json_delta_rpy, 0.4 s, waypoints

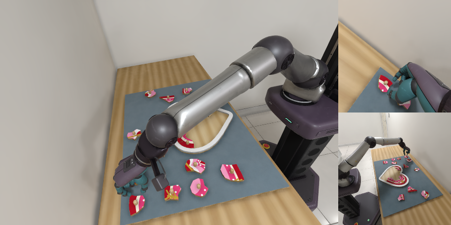R 779 252 68, -1 0 -100, 100 2 -1, 14, tips 15 26 125, 15 68 125, 6 43 74, -10 41 66, -21 39 59. Base. Camera 673 514 561, -7 -76 -64, -98 18 -11

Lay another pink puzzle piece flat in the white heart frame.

{"arm": {"position": {"x": 12.6, "y": 10.1, "z": -16.2}, "rotation": {"roll": 0.2, "pitch": -0.4, "yaw": 2.6}, "thumb": {"thumb_x": 0.3, "thumb_y": 0.3, "thumb_z": 0.0}, "index": {"index_x": -0.1, "index_y": -0.5, "index_z": -0.1}, "middle": {"middle_x": -0.1, "middle_y": 0.2, "middle_z": 0.3}, "ring": {"ring_x": 0.0, "ring_y": 0.1, "ring_z": 0.0}, "little": {"little_x": 0.3, "little_y": -0.1, "little_z": 0.1}}, "base": {"forward": -0.1, "left": -0.1, "turn_left": 0.0}}
